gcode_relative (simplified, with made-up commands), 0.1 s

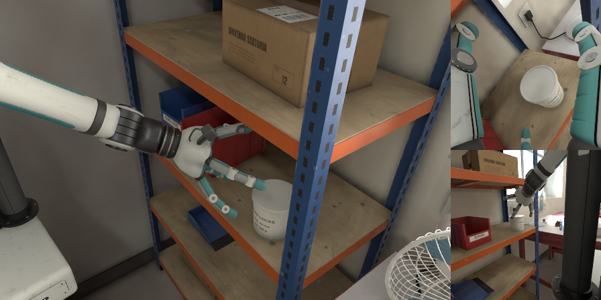R 293 559 507, 56 73 -40, -24 -32 -92, 158, tips 0 -99 142, 93 -30 142, 58 80 142, -58 79 142, -93 -30 142. Camera 685 142 947, -60 55 -57, 67 74 1

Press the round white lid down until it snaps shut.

G91 G1 X-9.9 Y-12.6 Z-0.4 A-1.8 B1.3 C0.4 S158.1
